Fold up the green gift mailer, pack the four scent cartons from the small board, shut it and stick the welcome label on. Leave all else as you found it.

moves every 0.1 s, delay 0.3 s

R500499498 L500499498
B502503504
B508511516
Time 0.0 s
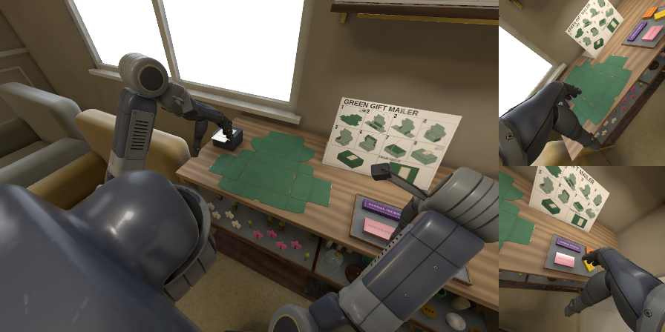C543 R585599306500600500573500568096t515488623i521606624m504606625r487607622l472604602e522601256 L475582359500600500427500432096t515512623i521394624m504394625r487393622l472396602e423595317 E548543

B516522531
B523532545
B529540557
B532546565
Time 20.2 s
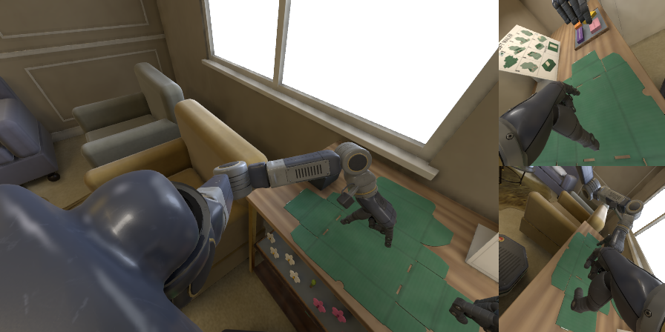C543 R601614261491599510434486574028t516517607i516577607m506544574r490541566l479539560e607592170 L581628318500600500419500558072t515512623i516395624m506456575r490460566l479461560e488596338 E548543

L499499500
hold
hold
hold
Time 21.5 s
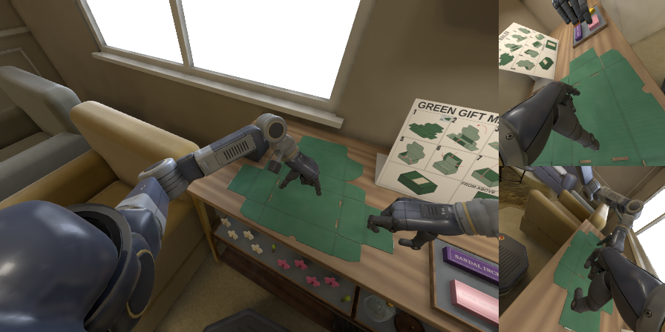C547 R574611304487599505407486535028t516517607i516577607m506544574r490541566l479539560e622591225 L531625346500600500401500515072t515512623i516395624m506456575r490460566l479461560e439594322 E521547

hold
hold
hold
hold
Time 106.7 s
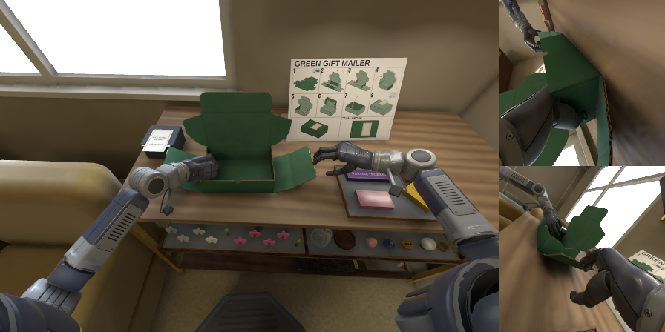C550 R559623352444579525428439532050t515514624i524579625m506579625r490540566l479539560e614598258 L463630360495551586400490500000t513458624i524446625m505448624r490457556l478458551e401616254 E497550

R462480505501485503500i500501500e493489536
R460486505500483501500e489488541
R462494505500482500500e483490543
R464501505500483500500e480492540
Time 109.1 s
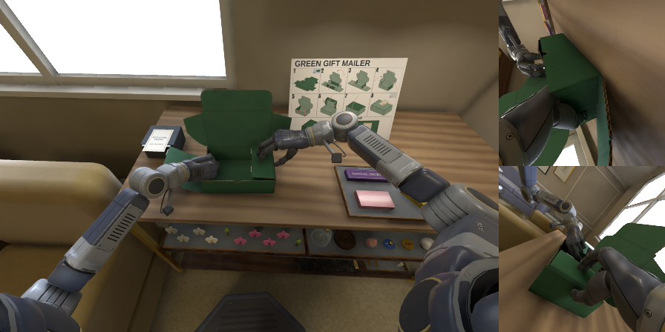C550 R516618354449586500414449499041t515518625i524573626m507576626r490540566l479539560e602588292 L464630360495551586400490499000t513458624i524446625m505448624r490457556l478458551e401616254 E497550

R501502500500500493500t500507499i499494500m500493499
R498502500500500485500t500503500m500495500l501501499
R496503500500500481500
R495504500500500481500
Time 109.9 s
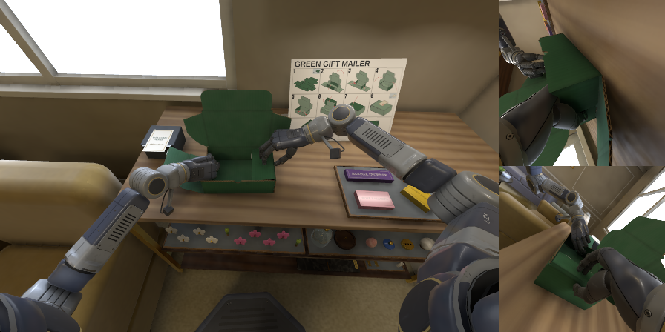C550 R518620354466594500406466498026t515528623i523569625m507570625r490541563l479540557e603579296 L463630360494551586400490499000t513459624i524446625m505448624r490457556l478458551e401616254 E497550

R496510500501500480500r500500499
R496510500501500480500t501504500i500498500m500498500l500500499
R496513499500500479500 L501506499503501501500
R497516499500500480500t500505499i500497500m500498500 L500502500505501501500
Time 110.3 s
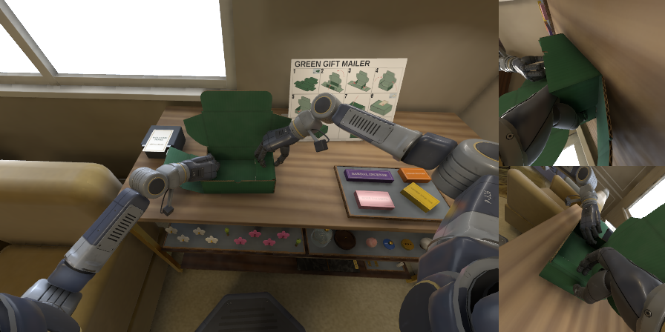C550 R517622354494600500400494498025t515528623i523567625m507569625r490541563l479540557e598565303 L463630360495551586400490499000t513459624i524446625m505448624r490457556l478458551e401616254 E497550

R498511499500500488500t500507498i500497499m499497499 L500501500
Rt500508498i500496499m499496499r499501498l500500499
R500500499500500499500t500509498l500500498
R500500499t501510498r500500497
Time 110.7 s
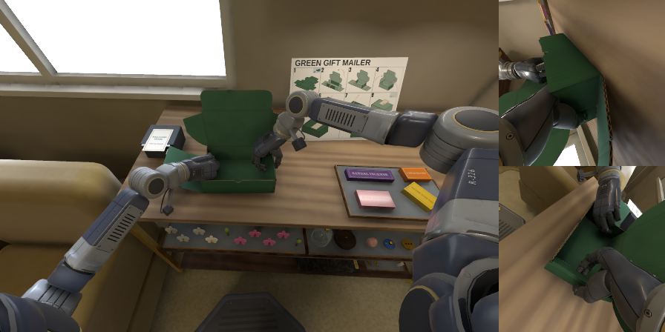C550 R517627354524597501403524498024t515528624i523566625m507567624r490540563l479540556e588555310 L464629360495550587400490499000t514458624i524446625m505448624r490457556l478458551e402616254 E497550

Rt501508498i500498500r500501497l500501498 L500502500503501501500
R501500499t501512497i500496499m500497499l500501498
R502499499t501514496i500495499m500495499r500501500l500500499
R503499499t501514496i499494498l501500500
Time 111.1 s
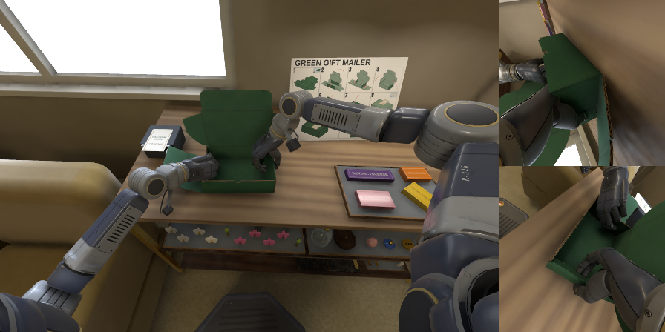C550 R517627354528596500404528498020t515529624i523564625m506565624r490541560l479540555e586554311 L464629360495549587400490499000t514458624i525446625m505448624r490457556l478458551e401616253 E497550

R503499499t501514496i499493498m500493498
R503499500t501514496i499491498m500492497
Rt501514496m500490497
R502499500t500515495i499489497m500489496 L500503501
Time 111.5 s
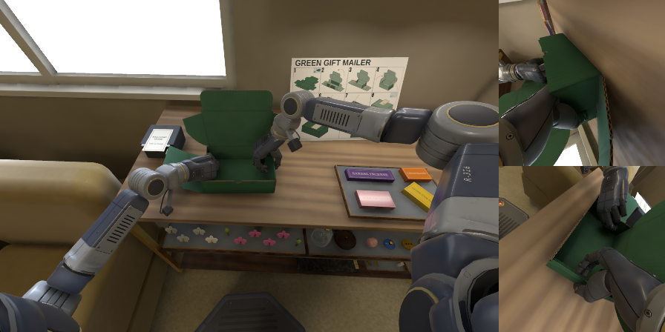C550 R518627354528596500404528498018t516532623i524564625m506565624r490542559l478541553e587554310 L464628359495549587401490499000t514458624i525446625m505448624r490457556l478458551e402616253 E497550

R503499500t500516494i498488496m500489495
Rt501518494i498488496m499488495
hold
Rt501519493i498487496m499487495r500500499 L500503500t507457472i494522489
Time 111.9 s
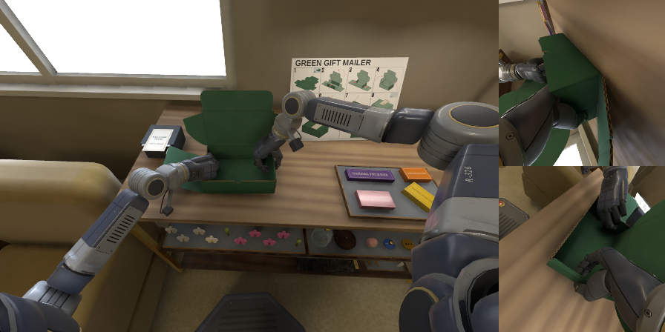C550 R518627354527596500404527498015t516534623i524564625m506564625r490542559l479541553e588554310 L464628360495549587401490500000t514458624i524446625m505448624r490457556l478458551e402616253 E497550

Rt501520492i498486496m500486494
Rt501521492l500500499
Rt501522491i498485495m499486493r500500499
Rt502523490m499485493
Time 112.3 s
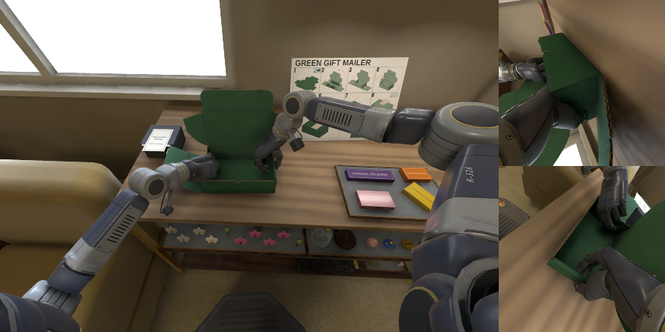C550 R519627354527596500404527498013t516535623i524563625m506564625r490542559l479541553e588554310 L464628360495549587401490499000t514458624i524446625m505448624r490457556l478458551e402616253 E497550

hold
Rt502525489i497484494m499485493r500501499
Lt506459475i495521490m499517489
Rt502526488i497483493m499484492l500501499 Lt506461477i495520491m499516490
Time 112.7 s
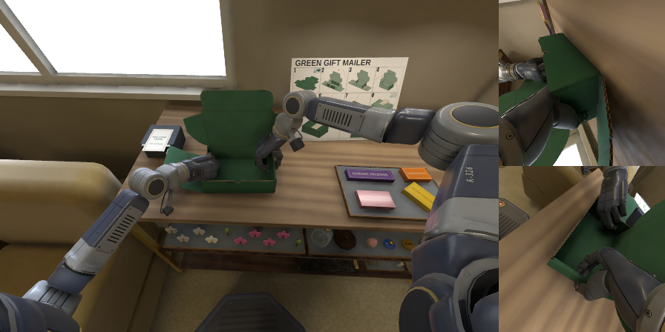C550 R519627354527596500404527498012t516535623i524562625m506563624r490542558l479541553e588554310 L464628360495549587401490499000t513458624i524446625m505448624r490457556l478458551e402616253 E497550

Lt506462478i495519491
Rt503528487i498482493m499483492r499500499 Lt505463479i495519491m498515491
Lt504463479i494518491
Lt503463479i492516492m498514491
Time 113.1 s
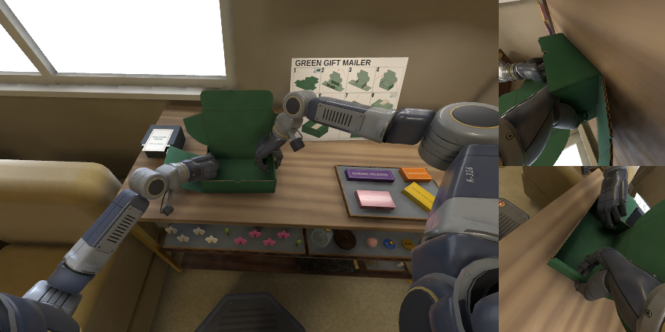C550 R519627354527596500404527498012t515536623i523562625m506563624r490543557l478541552e588554310 L464628360494549587401490499000t514459624i525446625m507448624r490457556l478458551e402616253 E497550

Lt504464480i495517492
Li501518491
Li503519491
hold
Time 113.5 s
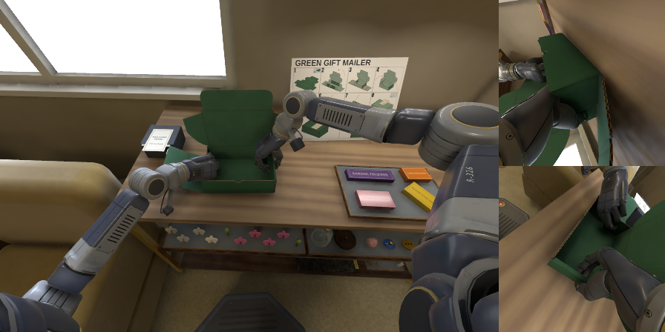C550 R519627354527596500404527498011t515536623i523562625m505562624r490543557l478542552e588554310 L464629360494549587401490499000t513458624i517446625m505447624r490457556l478458551e402616253 E497550

Lt503465481i498517493m501514492
R501501499501500502500e502500499
R502504499501500508500e510510495
R503506499500500514500e517521490 Lt500464480i492512494m498512493
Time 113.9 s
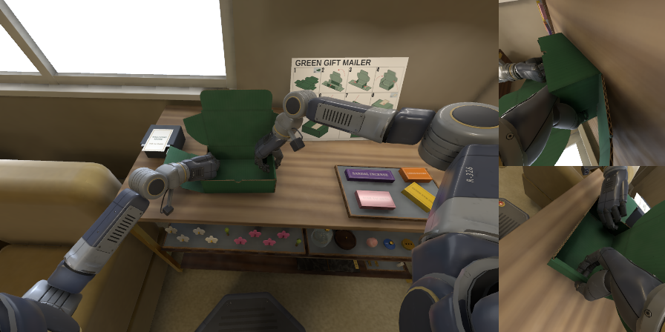C550 R519627354527596500404527498011t515536623i523561625m505562624r490543557l478542552e588554310 L464628360494548587401490499000t515459624i523446625m504448624r490457556l478458551e402616253 E497550

R504508500499500516500
R503510500500500515500
R504513500500501515500t504529486m501488494r500500499l500500499 Lt500464480i495515493
R505515500499501513500
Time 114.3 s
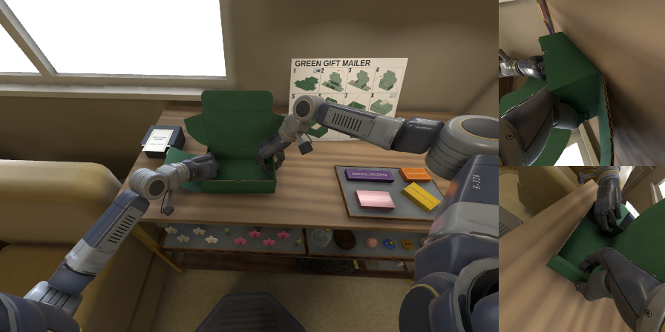C550 R519628354513599501401513498009t515537623i523561625m504560624r489543556l478542551e593559307 L463629360494547588401490499000t516460625i526447625m509449624r490457556l478458551e402617253 E497550

hold
hold
R504518499
R504519499t503525490i499490496m500493497
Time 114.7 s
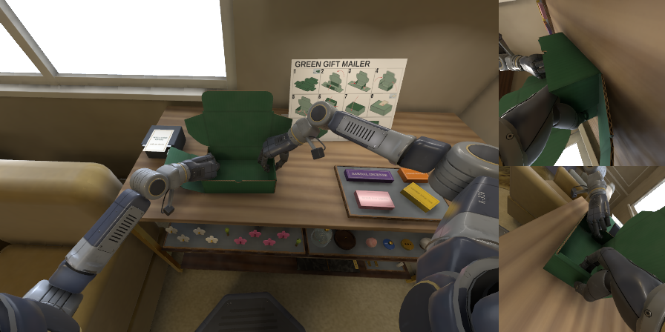C550 R519628355495600503400495497009t515534623i523558624m506557623r489545557l478542551e599569303 L464629361494548588401490499000t515459624i521446625m508448624r490457556l478458551e402616254 E497550

Rt502521492i499493497m500496498
R504519499t501517494i499495498m500497499
Rt501515495i499496498m499498499
Rt501514496i500497499m499499499 Lt500465481i499516493m496514492
R505519499t500511497i500498499m500501500
R505521499t500509498i501500500m500502501 Lt499465480i498514493
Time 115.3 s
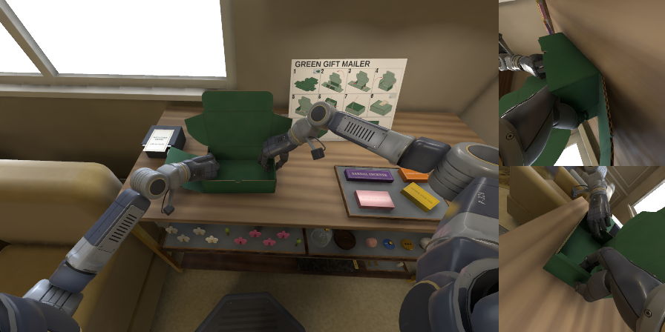C550 R519628355495600503400495497010t516533623i523558624m506558623r489544556l478542550e599569303 L464629361494548587401489499000t515459624i521446625m508448624r490457556l478458551e402616255 E497550

R506523499t500507498i500501500m500503501 Li496511495
R506525499t500507499i500501501r500499501l501500501
R507526499t500507499m500502501r500499503
Rt500507499r500499504l501499502
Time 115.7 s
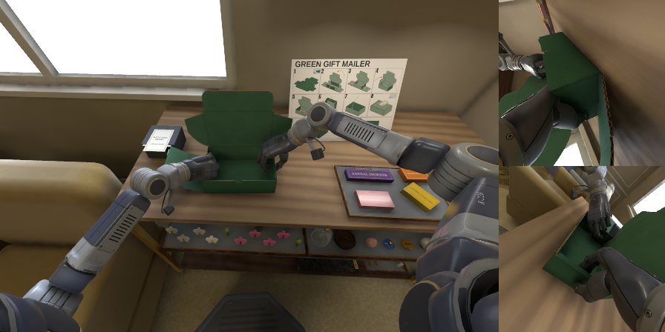C550 R518629355495600504400495497013t516531624i523558624m506559623r490544555l478542550e599569303 L464629361494548588401490499000t516459625i526447625m509448624r490457556l478458551e402616255 E497550

R502501501499500500500i500499500r500499505l501499502 L501501501500500500500
R502500501499500500500r500499506l501499502
Ri500497499m500499500
Rl501500501
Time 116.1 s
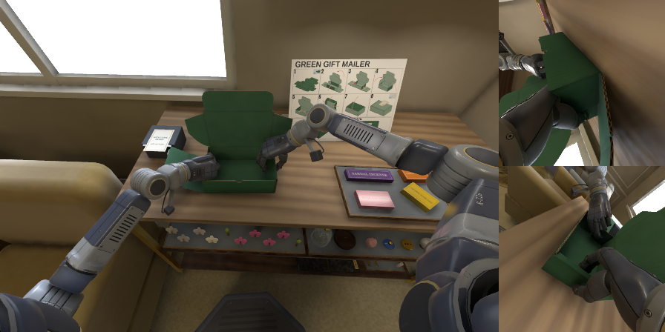C550 R518629356494600505400494497019t516528625i523561625m506562624r490543553l478542551e599570303 L464629361494548588401490499000t516459624i525446625m509448624r490457556l478458551e403616255 E497550

hold
Rt500504499r500500502l500500501
R499501498497501500500t500502500i500499500r500500501l500499500
R498499497496501500500t500499500i500501500m500501500l500500499
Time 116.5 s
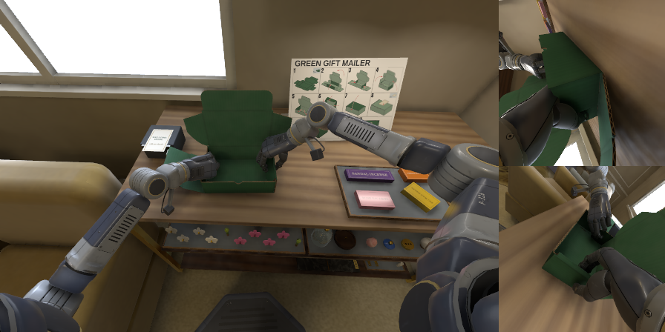C550 R518628355495600505400495497017t516530625i524562625m506562625r490542556l478541553e599569302 L463628361494548587401490498000t516459624i525446625m509448624r490457556l478458551e402616254 E497550

R497497496495501500500t500498500i500503500m500503500l500500499 Lm496515491
R496495496495501500500t500497500i500504500m500504500e495494505
hold
Ri500502500m500502500r500500499 Lm499514491
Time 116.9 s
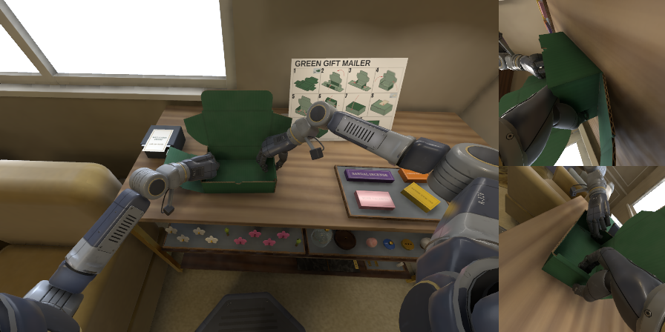C550 R518628355495600503400495498019t515528625i524562626m506562625r490542557l478540553e599569302 L464628360494548587401490498000t516459624i525446625m509448624r490457556l478458551e402616253 E497550

Rt501502499
Rm500501500 Lt499465480m500513492
Rt501503499 L500501500
R499501498500500493500
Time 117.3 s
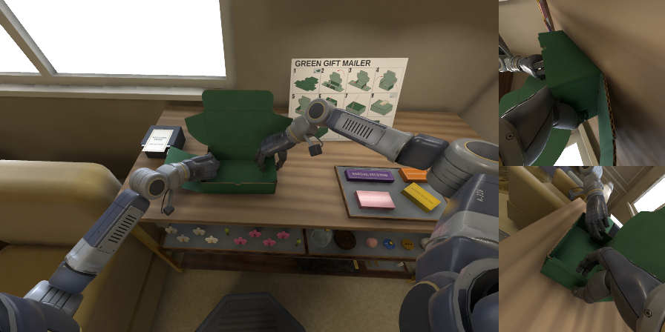C550 R517627354495600499400495499028t515523625i524566626m506566625r490542557l478540553e598568303 L464629360494548587401490499000t515459624i525446625m506448624r490457556l478458551e402616253 E497550

R498503497500501485500t500504499
R497505497500501480500i500499500
R498505497500501479500
R499503498500501485500e481481511
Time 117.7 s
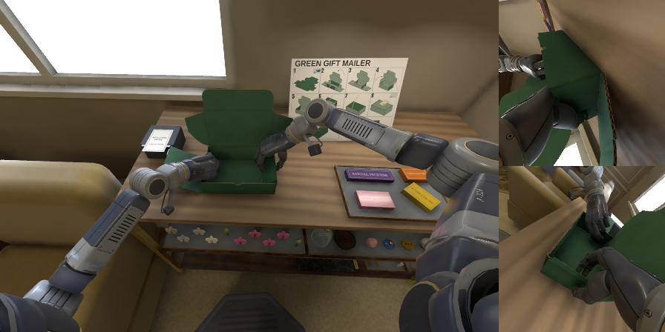C550 R517627354499600498400499499029t516524625i524567626m506567625r490542556l478540552e597566304 L464629360494548587401490499000t514458624i525446625m505447624r490457556l478458551e402616253 E497550

hold
hold
Rt501502500
R500500499t501502500i499499499 Lt498465480
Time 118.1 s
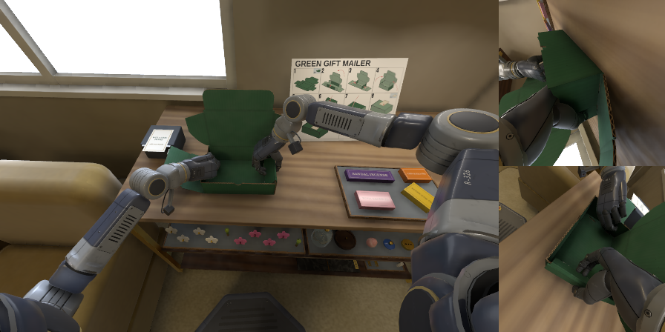C550 R517629353526597498403526501027t515525624i524567626m506567625r490542556l478540552e588556310 L464629360494548587400490499000t514458624i525446625m505447624r490457556l478458551e402616253 E497550

R501500499t500499500m500496500r500498510l501499507
R502499499i500499500
R504499499t500505499m500499500
R504499499t500508499i500498500m500498499r500500501l501500501
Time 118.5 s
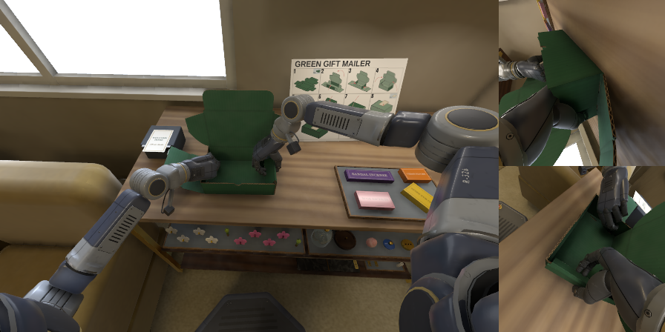C550 R517629353526596498404526501026t516526624i524567625m506567625r490542556l478540552e588556310 L464629360494548587400490499000t514458624i525446625m505447624r490457556l478458551e402616253 E497550

R503499499i499497499r500500498l500500499
R503498499t500505499i499496499m500497499l500500498
Rt500505499i499495499m500495499
R502499500t500505499i500495499m500495498r500501498
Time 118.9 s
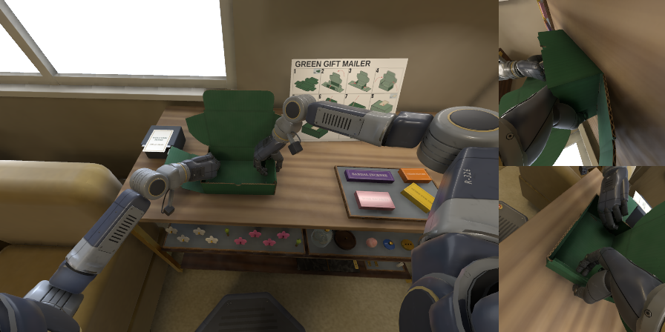C550 R518629353526596498404526501022t516529623i524567626m506566625r490540566l479539559e589556309 L464629360494548587400490499000t514458624i525446625m505447624r490457556l478458551e402616253 E497550

Rt500506499i500495499m500495498l501500499
Rt500507498i500494499m500495498
Rt500508498m500494499r500500499
Rt500510497i499493498m500494498l500500499
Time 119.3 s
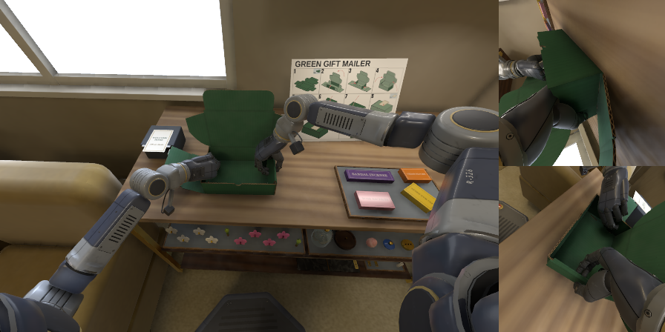C550 R519629353526596498404526501017t516532623i523564625m506564625r490540564l478539557e589556309 L464629360494548587400490499000t514458624i525446625m505447624r490457556l478458551e402616253 E497550

Rt500511497i499493498m500494498r500500499
Rt501513496i499493498m500493498
Rt501514496i499493498r500500499l500501499
Rt501515495i499492498m499492497
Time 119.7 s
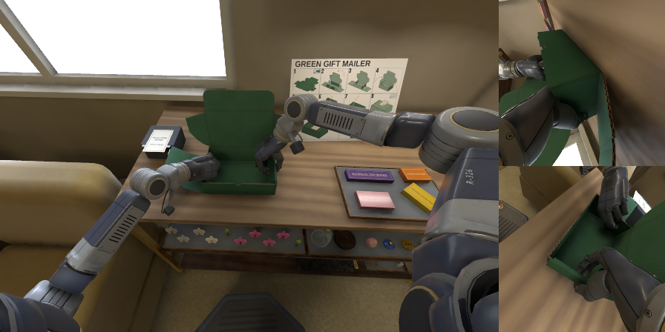C550 R519629353526596498404526501014t516533623i524563625m506563625r490541563l479539557e589556309 L464629360494548587400490499000t514458624i525446625m505447624r490457556l478458551e402616253 E497550

R500499499t501516494i499491497m499492496r500500498
Rt501518494m499491496
Rt501519493i498491497
hold
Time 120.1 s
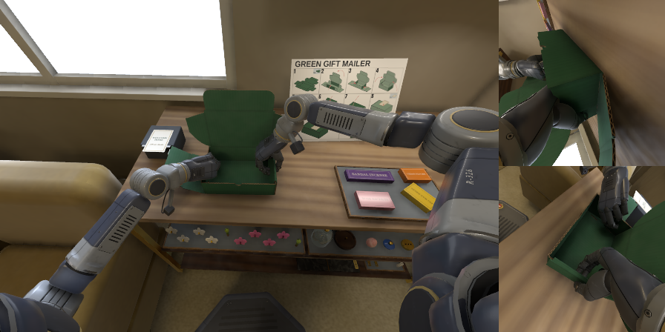C550 R519629353527596498404527501012t516534623i524561625m506561625r490542562l478540555e589556309 L464629360494548587400490499000t514458624i525446625m505447624r490457556l478458551e402616253 E497550

Rt502521492i498490497m500490496l500500499
R500499499500500501500
R501498499500500506500t502523490i498489496m500489495r500500499
R502498498501500511500t502525490i498488496m499489495 Lt497465481i496513495m500513493
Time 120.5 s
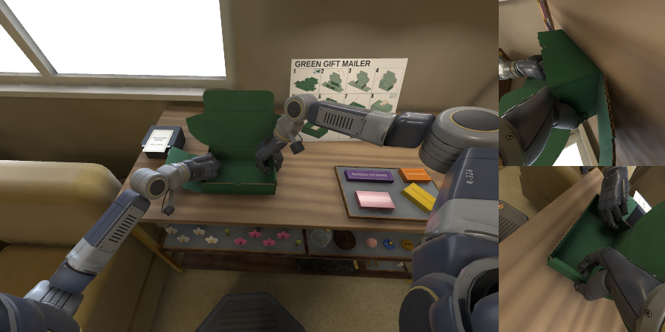C550 R519629353527596498404527501010t516535623i524560625m506560624r490542561l478540555e589556309 L464629360494548587400490499000t514458624i525446625m505447624r490457556l478458551e402616253 E497550

R503498498501501513500t502526489e517514489
R503498499501501514500t503527488i499488496m499489495l501500499
R503498499501501514500t503528487r500499500
R503498498501501513500t503529486i498488495r500499500
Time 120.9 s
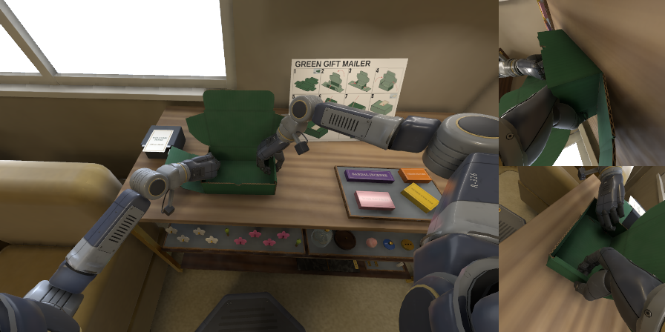C550 R519628353519598499402519500009t516535623i523559625m506559624r490543559l478540554e593559307 L464629360494548587400490499000t514458624i525446625m506447624r490457556l478458551e402616253 E497550

R502499499500501508500t503531485
hold
Rt503532484i498488495m499489495r500499500
Rt503534483i498487495r500499499l500501499
